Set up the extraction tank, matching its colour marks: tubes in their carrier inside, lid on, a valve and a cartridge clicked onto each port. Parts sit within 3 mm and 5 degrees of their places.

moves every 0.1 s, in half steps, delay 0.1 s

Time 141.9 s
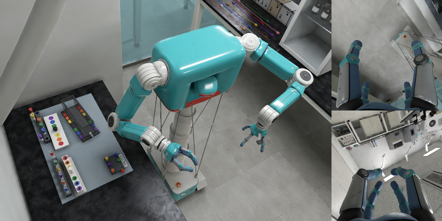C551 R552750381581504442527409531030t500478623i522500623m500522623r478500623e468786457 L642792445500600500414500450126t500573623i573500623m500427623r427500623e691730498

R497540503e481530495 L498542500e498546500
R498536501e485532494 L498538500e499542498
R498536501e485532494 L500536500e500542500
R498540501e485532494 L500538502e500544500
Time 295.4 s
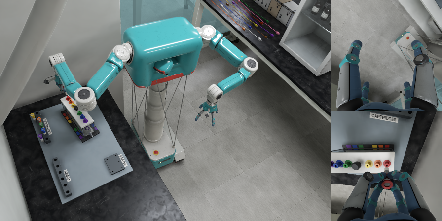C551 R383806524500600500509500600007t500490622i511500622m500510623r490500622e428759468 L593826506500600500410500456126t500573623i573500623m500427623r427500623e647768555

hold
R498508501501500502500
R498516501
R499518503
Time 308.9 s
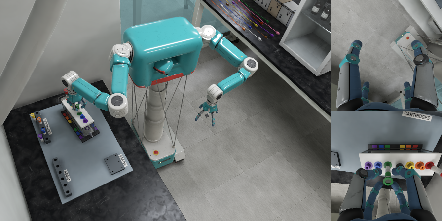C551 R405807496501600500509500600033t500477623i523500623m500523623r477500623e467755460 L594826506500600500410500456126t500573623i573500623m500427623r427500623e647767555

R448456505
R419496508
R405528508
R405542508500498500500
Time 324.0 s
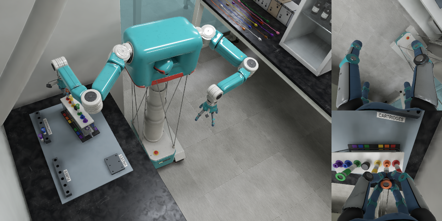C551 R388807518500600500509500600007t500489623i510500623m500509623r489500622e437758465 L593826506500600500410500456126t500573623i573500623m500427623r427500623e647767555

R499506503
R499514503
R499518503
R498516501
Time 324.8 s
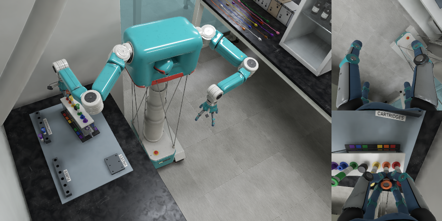C551 R388811518500600500509500600007t500489622i510500622m500509623r489500622e437760465 L594826506500600500410500456126t500573623i573500623m500427623r427500623e647767555

R500504500
hold
hold
R500506500
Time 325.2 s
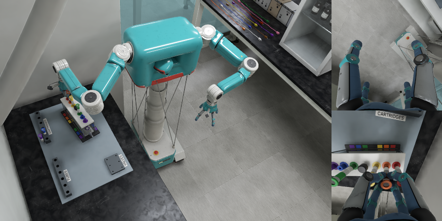C551 R388811518500600500509500600007t500489622i510500622m500509623r489500622e437760465 L594826506500600500410500456126t500573623i573500623m500427623r427500623e647767555

R500508500
R500512500i470500477r530500478
R500516500
R500518500
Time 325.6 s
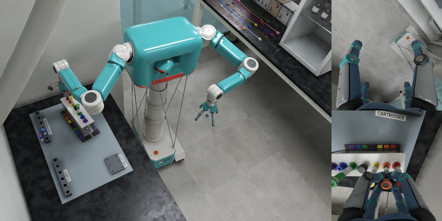C551 R388812518499600500509500600007t500489622i510500622m500509623r489500622e437760465 L594826506500600500410500456126t500573623i573500623m500427623r427500623e647767555

R498520501
R500520500
R500524500i470500476m500470476r530500477
R500528500
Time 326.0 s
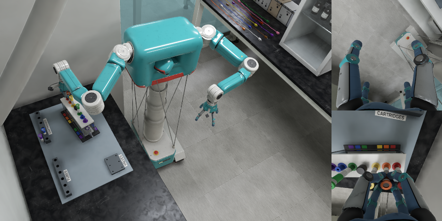C551 R388813518499600500509500600007t500489622i510500622m500509622r489500622e437761465 L594826506500600500410500456126t500573623i573500623m500427623r427500623e647767555

R500532500
R496500501500500500500
R497500499501500497500
hold
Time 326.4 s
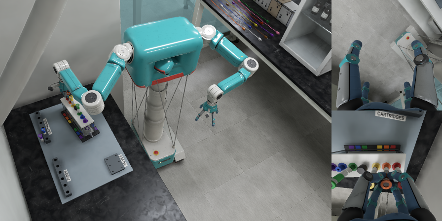C551 R387813518499600500509500600007t500489622i510500622m500509622r489500622e437761465 L593826506500600500410500456126t500573623i573500623m500427623r427500623e647767555

hold
hold
hold
R501500502t500516490i476500483m500476483r524500484
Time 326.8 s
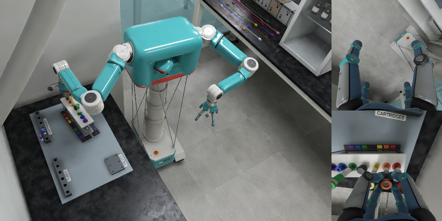C551 R387813518500600500509500600007t500489622i510500622m500509622r489500622e437761465 L594826506500600500410500456126t500573623i573500623m500427623r427500623e647767555

R501498502t500506497i491500496m500491496r509500496
Rt500499500i501500500m500501500r499500500
Rt500498500i502500500m500502500r498500500
Rt500497499i503500499m500503499r497500499
Rt500496499i503500499m500504499r496500499
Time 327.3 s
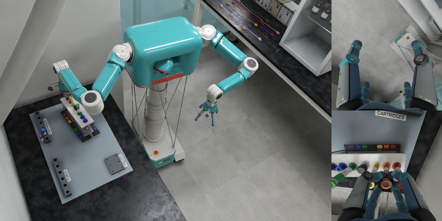C551 R388813518500600500509500600011t500487623i512500623m500511623r487500623e437761465 L594826506500600500410500456126t500573623i573500623m500427623r427500623e647767555

Rt500490500i511500500m500512500r490500500
Rt500492501r491500501
Rm500508501
hold
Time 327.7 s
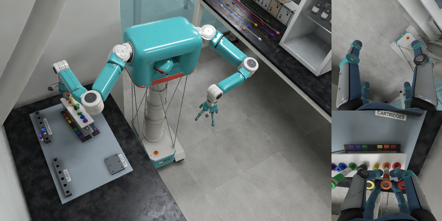C551 R388813518500600500509500600029t500478623i521500622m500521622r479500622e437761465 L594826506500600500410500456126t500573623i573500623m500427623r427500623e647767555

hold
R498494501
R498476501
R497452499500502500500
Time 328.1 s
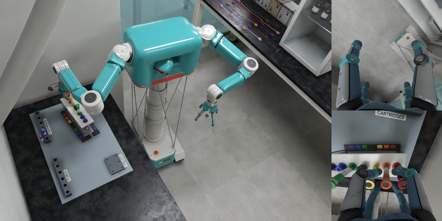C551 R388812518500600500509500600032t500477623i523500623m500523623r477500623e437760465 L594826506500600500410500456126t500573623i573500623m500427623r427500623e647767555

R492432491500512500500
R482428476500524500500e499454498
R463470455499532498500e504458495
R446522437500536500500e503484498
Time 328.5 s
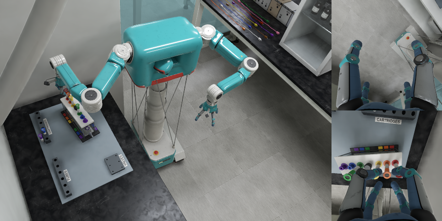C551 R385799514500600500521500598032t500477623i523500623m500523623r477500623e437752464 L594826506500600500410500456126t500573623i573500623m500427623r427500623e647767555

R442554430500538500500e498512501
R444564429500538500500e495524503
R444568434500536500500e490540507
R445570435501536502500e485542510
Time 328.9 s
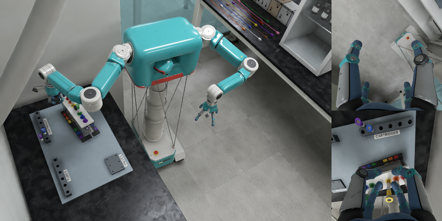C551 R373811499501600500547499588032t500477623i523500623m500523623r477500623e436757465 L594826506500600500410500456126t500573623i573500623m500427623r427500623e647767555

R445570435501538502500e477536513
R446568433498538501500
R446568437498538501500
R450566442498536501500
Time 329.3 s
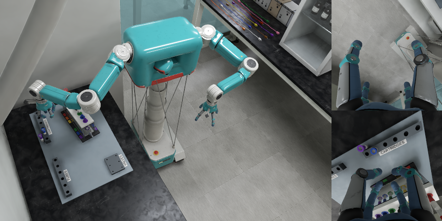C551 R362825487501600500566499575032t500477623i523500623m500523623r477500623e432762467 L594826506500600500410500456126t500573623i573500623m500427623r427500623e647767555

R464560457499528503500
R479548475501518502500
R492526491500508500500
hold
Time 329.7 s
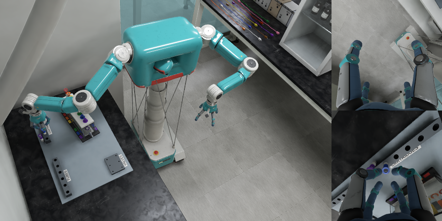C551 R354839477500600501581499559032t500477623i523500623m500523623r477500623e425769472 L594826506500600500410500456126t500573623i573500623m500427623r427500623e647767555

hold
hold
R500510500
R498522501e503528508
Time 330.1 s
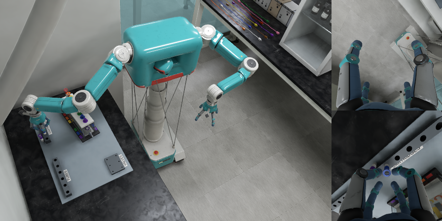C551 R354839477500600500581500559032t500477623i523500623m500523623r477500623e425769472 L594826506500600500410500456126t500573623i573500623m500427623r427500623e647767555

R498528501e503542512
R499528503t500504500i497500500m500496500r503500500e504542514
R499528503t500505500i496500500m500495500r504500500e502536513
R501524502r504500500e502530511
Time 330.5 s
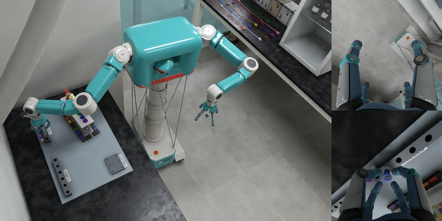C551 R354845477500600500581500559029t500479623i522500623m500521623r478500623e425778474 L594826506500600500410500456126t500573623i573500623m500427623r427500623e647767555

R500514500t500505500i496500500m500495500r504500500
Rt500505500i496500500m500495500r504500500
Rt500505500i496500500m500495500r504500500
Rt500505500i496500500m500495500r505500500
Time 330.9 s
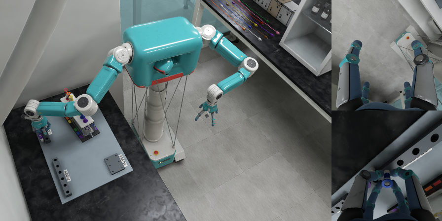C551 R354848477500600500581500559019t500484623i519500623m500517623r482500623e425780475 L593826506500600500410500456126t500573623i573500623m500427623r427500623e647767555

Rt500505500i496500500m500495500r505500500
Rt500505500i496500500m500495500r505500500
R499494503t500499500i496500500m500500499r505500500
R499478503i495500500r505500500
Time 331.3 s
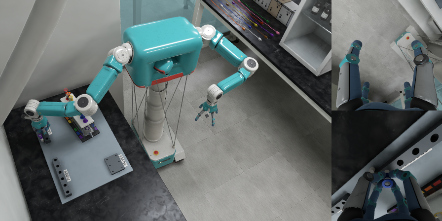C551 R354848477500600500581500559012t500488624i515500623m500513624r487500623e425780475 L594826506500600500410500456126t500573623i573500623m500427623r427500623e647767555

R501458502t500499499i500500499r503500500
R508440502500492500500t500510496i489500494m500486494r510500494
R521428503500484500500t500518491i478500486m500475486r522500485
R542424506500476500500t500524485i469500477m500467476r530500475
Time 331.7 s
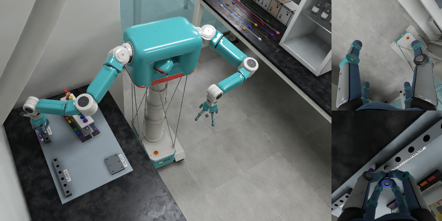C551 R355840477500600500580500561012t500488623i514500623m500513623r489500624e427776473 L593826506500600500410500456126t500573623i573500623m500427623r427500623e647767555

R563428509500470500500t500523484i470500477r530500476
R576432510500466500500m500468476
R579436510500466500500i471500478r529500477
R581440511499466498500
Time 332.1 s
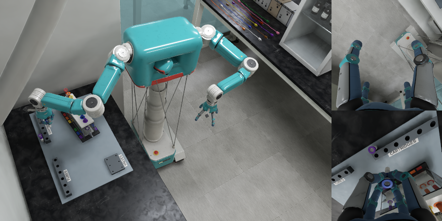C551 R367825478499600500565500576007t500490623i512500622m500511623r491500622e439770466 L594826506500600500410500456126t500573623i573500623m500427623r427500623e647767555

R581440511499466498500
R581440511500466500500
R581442514502466499500e576468488
R584446519501466497500e575456491
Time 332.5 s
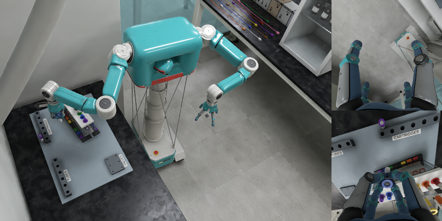C551 R385813480499600500544501590007t500490623i512500622m500511623r491500622e455765462 L594826506500600500410500456126t500573623i573500623m500427623r427500623e647767555

R584452526499468498500e574460496
R577468538500468500500
R567488544502470499500m500468475r528500478
R548508536502478499500
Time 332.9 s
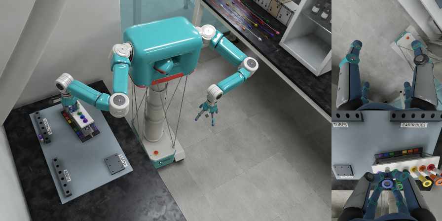C551 R404803487499600500518500598007t500490623i512500622m500511623r491500622e473758462 L594826506500600500410500456126t500573623i573500623m500427623r427500623e647767555

R527522523500486500500
R510518512
R503506505501498497500
R498498501
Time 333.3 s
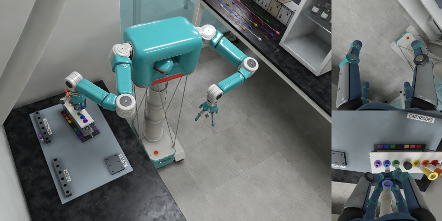C551 R410807491499600500509500600007t500490623i512500622m500511623r491500622e476760462 L594826506500600500410500456126t500573623i573500623m500427623r427500623e647767555

hold
hold
hold
R500506500
R500514500498500501500
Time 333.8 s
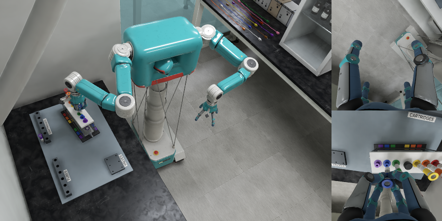C551 R410806491500600500509500600007t500490623i512500622m500511623r491500622e476760462 L594826506500600500410500456126t500573623i573500623m500427623r427500623e647767555

R500516500t500523484m500468474r527500479
R500514500
R500512500
R499510503
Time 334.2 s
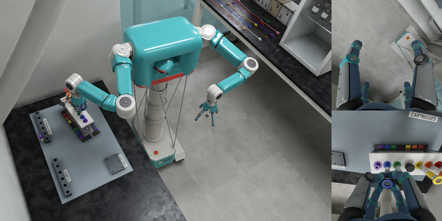C551 R410810491500600499509501600007t500490623i511500622m500511623r491500622e477762463 L594826506500600500410500456126t500573623i573500623m500427623r427500623e647767555

R499506503
hold
hold
R498504501t500523483i472500479r527500480
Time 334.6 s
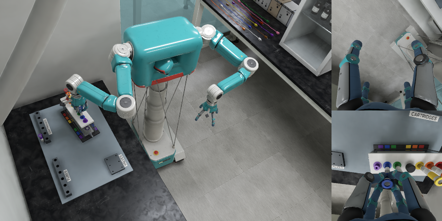C551 R410811491500600499509501600007t500490623i511500622m500511622r491500622e477762463 L594826506500600500410500456126t500573623i573500623m500427623r427500623e647767555

R498506501
R498510501
R498514501
R498516501
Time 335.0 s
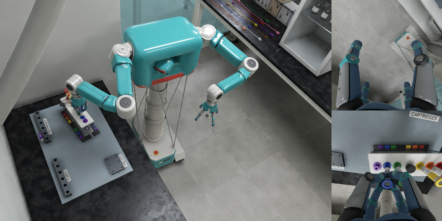C551 R410811491500600499509501600007t500491622i511500622m500511622r491500622e477763463 L594826506500600500410500456126t500573623i573500623m500427623r427500623e647767555

R500520500
R500522500i472500480m499467474
R498520501t500522485i471500478m500469476r529500477
R498526501
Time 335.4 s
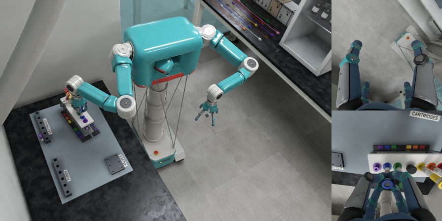C551 R410813491499600499509501600007t500491622i511500622m500511622r491500622e477764463 L594826506500600500410500456126t500573623i573500623m500427623r427500623e647767555

R498530501
R496500498500500500500
R497500499501500497500
hold
